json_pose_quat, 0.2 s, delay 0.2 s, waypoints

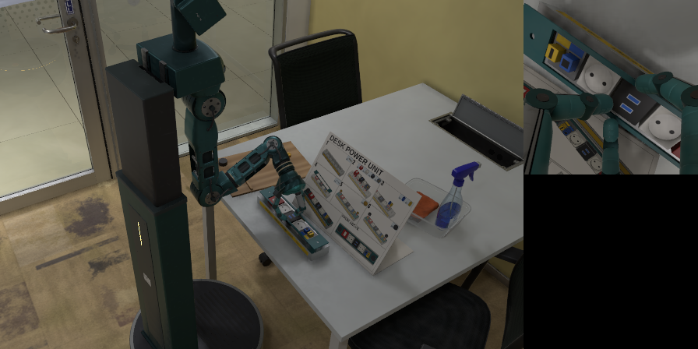R 305 -190 73, -3 -35 -93, 13 93 -36, 38, tips 0 -7 138, 33 19 151, -33 19 151. Base. Camera -669 -1160 1323, 51 60 -62, 78 -63 2
{"arm": {"position": [0.305, -0.190, 0.073], "rotation": [0.002, -0.064, -0.981, 0.181], "gripper": 0.038, "thumb": [0.000, -0.007, 0.138], "index": [0.033, 0.019, 0.151], "middle": [-0.033, 0.019, 0.151]}, "base": [0.000, 0.000, 0.000]}

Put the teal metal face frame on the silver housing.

{"arm": {"position": [0.305, -0.190, 0.067], "rotation": [0.002, -0.063, -0.981, 0.184], "gripper": 0.023, "thumb": [0.000, -0.007, 0.139], "index": [-0.012, -0.007, 0.118], "middle": [0.012, -0.007, 0.119]}}
